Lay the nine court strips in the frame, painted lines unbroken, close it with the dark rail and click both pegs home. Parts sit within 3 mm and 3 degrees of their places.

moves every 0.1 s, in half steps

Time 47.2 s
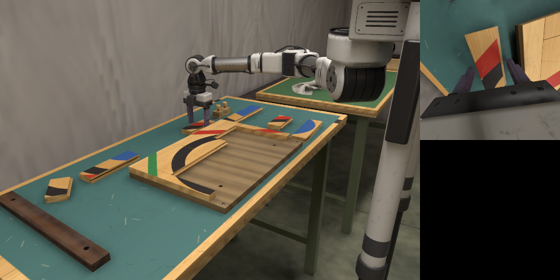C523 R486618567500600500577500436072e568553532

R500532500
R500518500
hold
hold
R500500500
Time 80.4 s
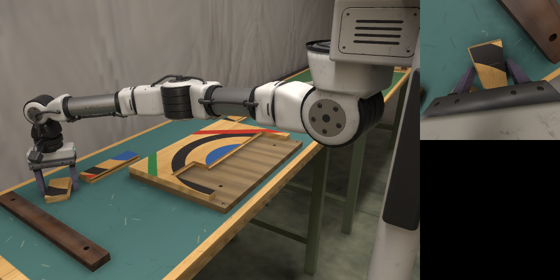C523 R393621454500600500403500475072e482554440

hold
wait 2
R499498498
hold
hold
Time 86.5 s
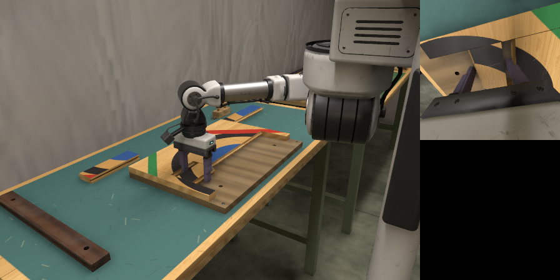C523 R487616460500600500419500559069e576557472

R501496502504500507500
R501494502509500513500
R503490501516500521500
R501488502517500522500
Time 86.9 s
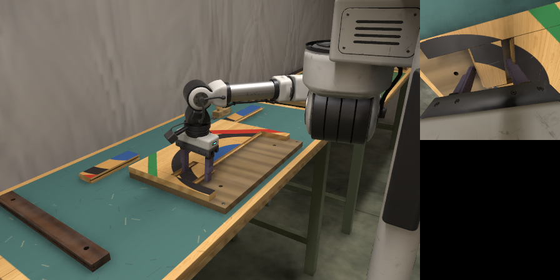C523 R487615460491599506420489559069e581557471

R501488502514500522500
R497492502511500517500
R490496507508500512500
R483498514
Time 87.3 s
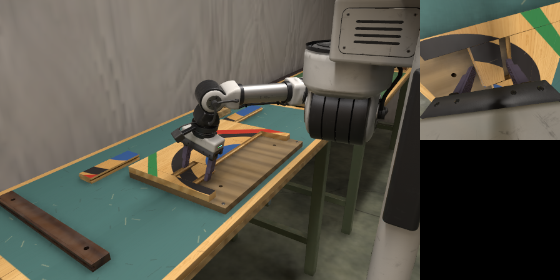C523 R487613461480597515422475557069e587559468

R476500518
R478500517
R480500513
R488500508
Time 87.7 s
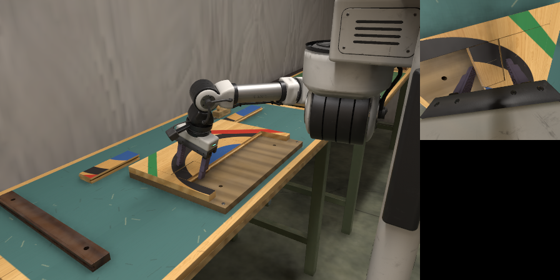C523 R482613464479597515422474557069e583559470

R493500504
hold
hold
R507492496499500498503
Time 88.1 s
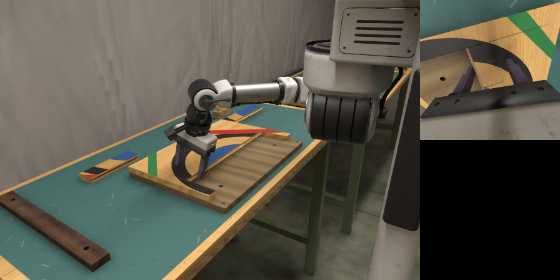C523 R482613464480597515422475557070e583559470

R513482491496500493500
R507468493488500482503
R488458500482500476500
R451468516484500479500
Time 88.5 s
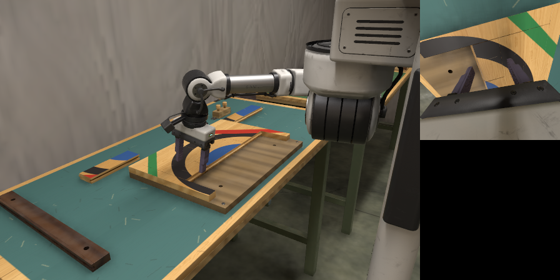C523 R483607463490599508420487559073e577554472

R419488529492500488500
R392502540497500495500e384500516
R381506545498500497500
R378506547498500497500
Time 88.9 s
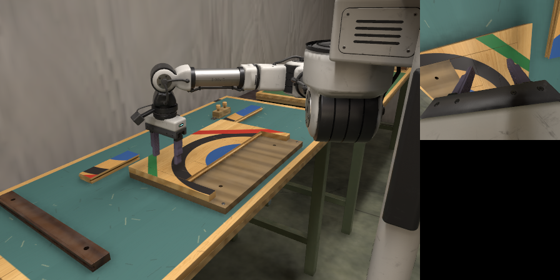C523 R463606471496600502419495559072e555552476

R378506547
R376506548499500498500
R376506548499498498500
R380506547499498498500
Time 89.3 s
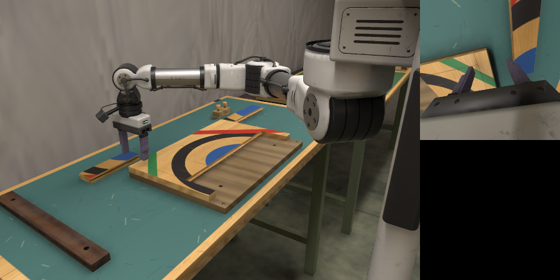C523 R439607480499600500419499559072e529551472

R388506545501500497500
R412504534
R439502523
R469502515501500502500
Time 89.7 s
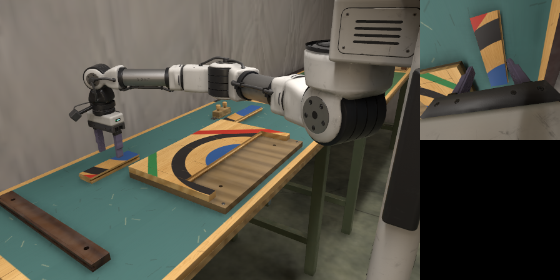C523 R420608487500600500419501559072e507549463

hold
hold
hold
hold
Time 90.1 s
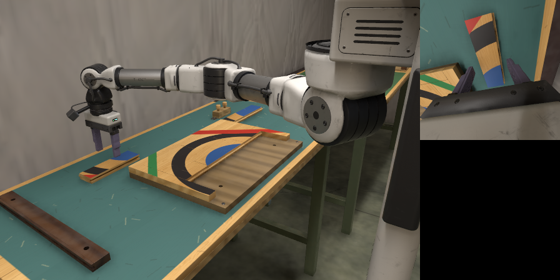C523 R419608487500600500419500558072e505549462

R501518502
R501536502
R503548501
R501548502
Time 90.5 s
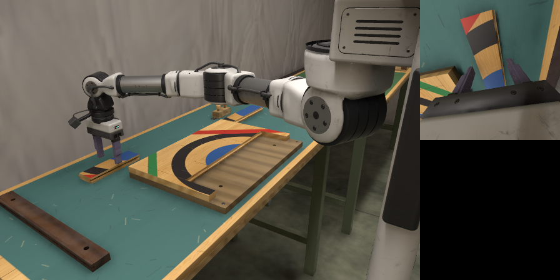C523 R419615488500600500419500558072e506552462

R501542502
R501534502
R500518500
R500506500
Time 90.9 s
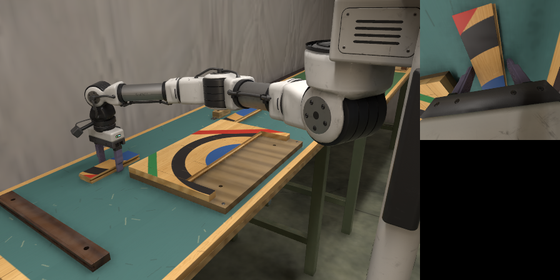C523 R419621488500600500419500558072e505555461

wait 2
R500500500500500500460
R500500500500500500460
R500500500500500500460
R500500500500500500460
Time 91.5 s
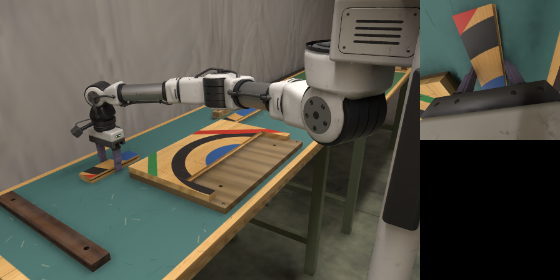C523 R419621488500600500419500558059e505555461

R500500500500500500490
R500500500500500500490
R500488500500500500490
R500466500
R504440499500496500500
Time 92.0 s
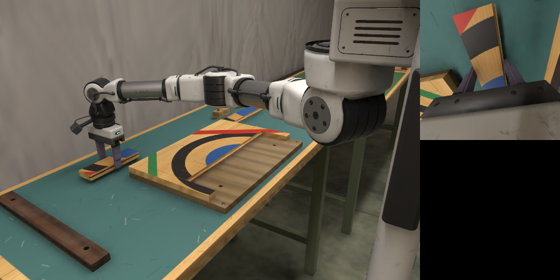C523 R419617488500600500419500558059e506554462

R514420503500490500500
R535430506500474500500
R560460511500456500500
R584488514500438500500
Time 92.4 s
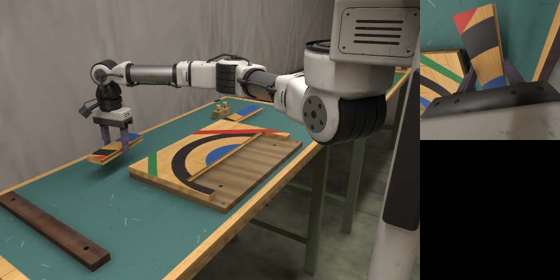C523 R428606489500600500408499539059e513548467

R596498518500428500500e600512539
R603500518500422500500e604510535
R605500517497422499500
R606500519499420498500
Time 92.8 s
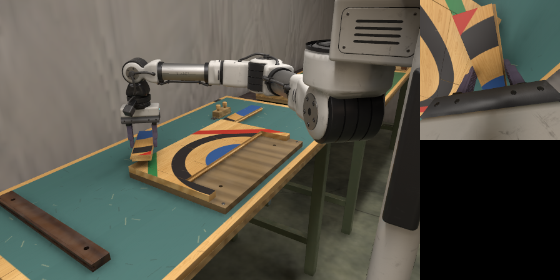C523 R449606493499600500401499486059e534549474

R603500518499420498500
R603502518500420500500
R605500517500422500500
R606500519500422500500
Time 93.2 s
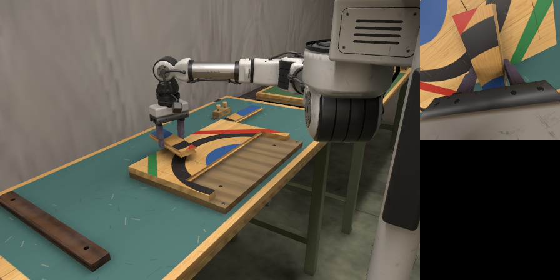C523 R470606496499600500423499436059e555549476

R604500520499420498500
R603500518499420498500
R603500518500420500500
R605500517500420500500e588502478
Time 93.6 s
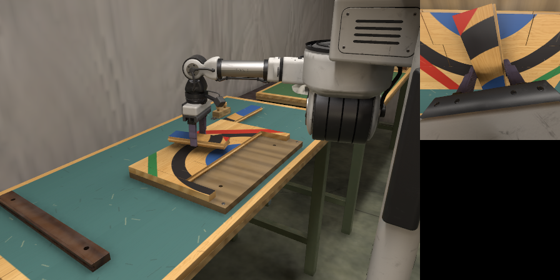C523 R491606500499600500469499405059e574549473

R605500517500420500500e583508474
R603500518499420498500e583502469
R604500520500422500500
R606502519500422500500
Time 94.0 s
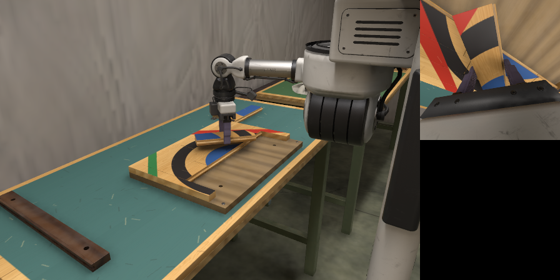C523 R512607504499600499523500403059e591549467

R605500517500420500500
R602500517499420498500
R600500518499424498500
R584504514500436500500
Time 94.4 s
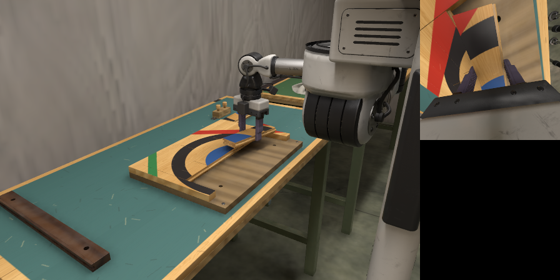C523 R532607507500600499569499428059e605548459

R560512511500454500500
R533516507500472500500
R514510503
hold
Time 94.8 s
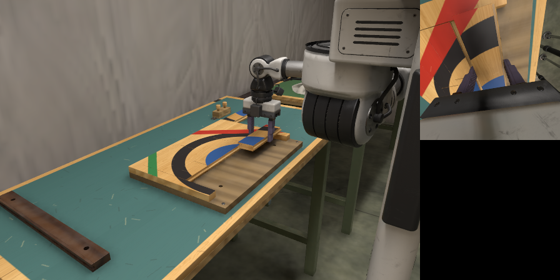C523 R538609508500600499581500441059e610549455

hold
hold
R499510496502500499500
R502520492
R503528493502498499500
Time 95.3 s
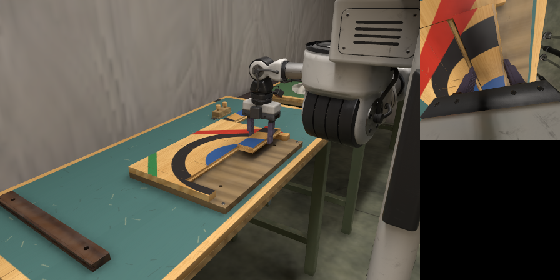C523 R538611508500600500581500441059e611550455

R502528499
R502524503
R503516505e501518497
R502508503e501514497
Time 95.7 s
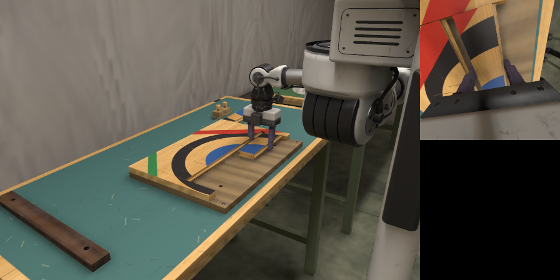C523 R539616508500600500581500441059e611553455

Re500502500
hold
hold
hold
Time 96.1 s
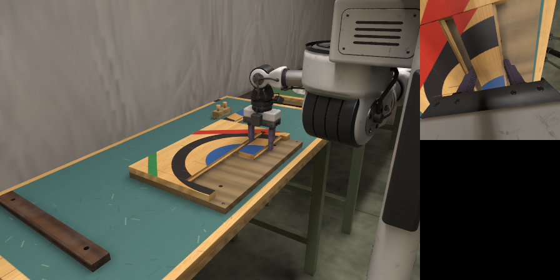C523 R539616508500600500581500441059e611553455

R501500502500500500510
R501500502500500500509
hold
hold
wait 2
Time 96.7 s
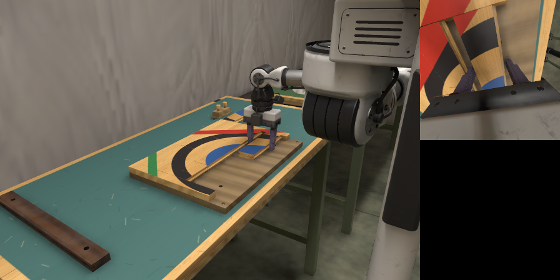C523 R539616508500600500581500441068e611553455

R499498498501500502500
R499496498506500506500
R500494500512500514500
R503490501514500522500
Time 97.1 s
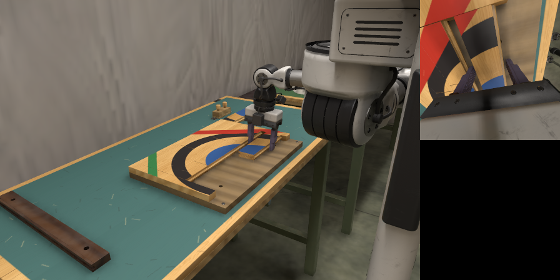C523 R539615508494600505581508441068e613554452

R503488501516500525500
R500488500515500523500
R495492503511500517500
R489496509507500510500
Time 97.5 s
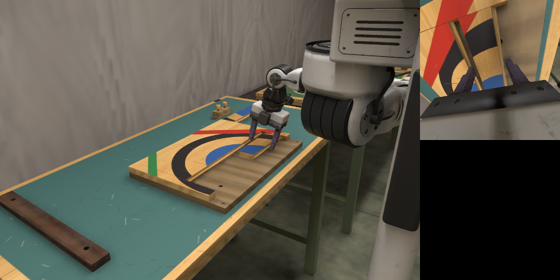C523 R539613508480597514578524443068e620558444

R480498513
R475500516
R477500515
R483500514
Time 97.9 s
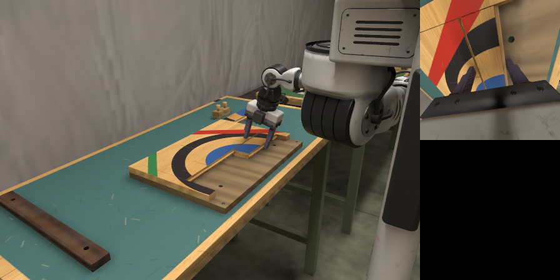C523 R534613512479597515578525443068e618559447

R487498509
hold
hold
hold
R505498497
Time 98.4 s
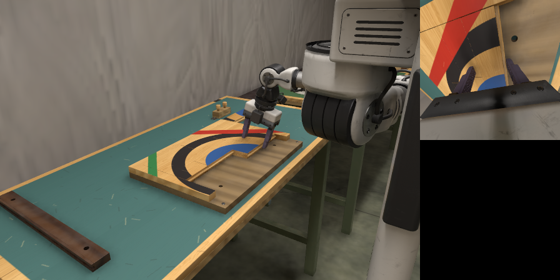C523 R534613512480597514578525443069e616558449

R512494492500500500500
R513488491497500495500
R510482493493500490500
R505476497490500485500
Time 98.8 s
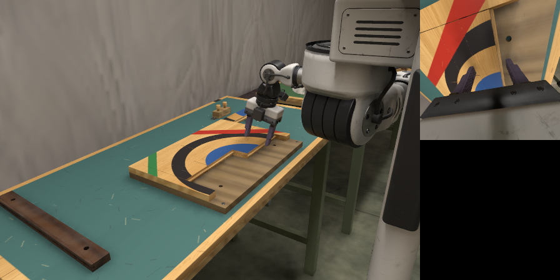C523 R536611511484598512579520442068e617556449

R505472497486500483500e474470529
R503474498489500483500
R503482498492500488500
R502492499
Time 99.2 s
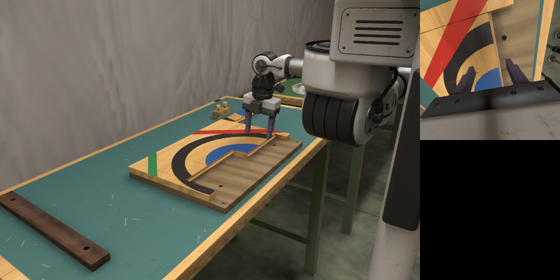C523 R537606510494600505581508441068e612550454

hold
R500500500
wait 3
B500497500
B500492500
B500485500
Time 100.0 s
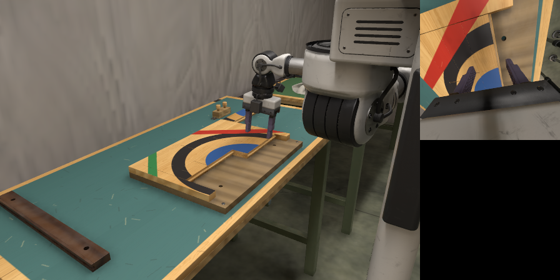C523 R537606511494600505581508441068e613550455

B500480500
B500476500
B500472500
B500468500
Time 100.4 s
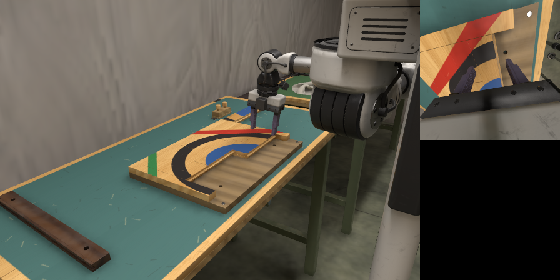C523 R542606518494600505581508441068e618550462

B501465500
B501462500
B501459500
B500456500
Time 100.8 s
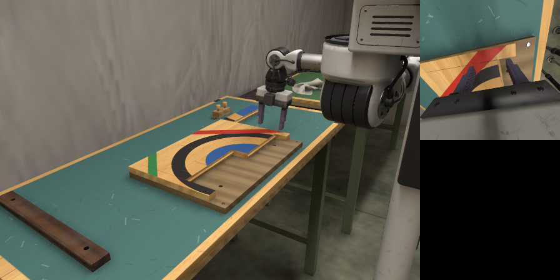C523 R551606531494600505581508441068e627550475

B500455500
B500454500
B500453500
B500453500
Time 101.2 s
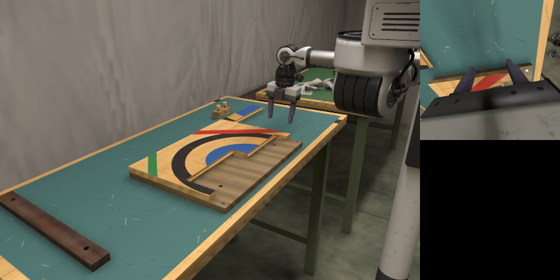C523 R562606546494600505581508441068e638550490

B501453500
B501454500
B501456500
B500458500
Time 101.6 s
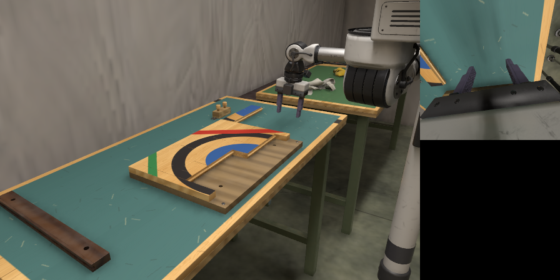C523 R573606561494600505581508441068e648550505

B500461499
B500464500
B500467500
B500470500
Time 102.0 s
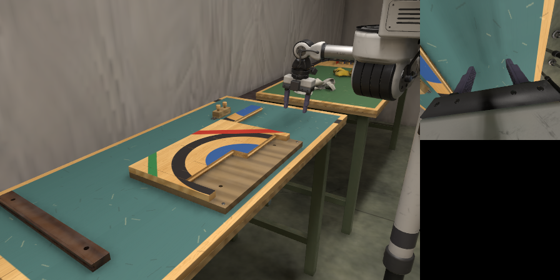C523 R581606573494600505581508441068e657550517

B500475500
B500480500
B500484500
B500489500
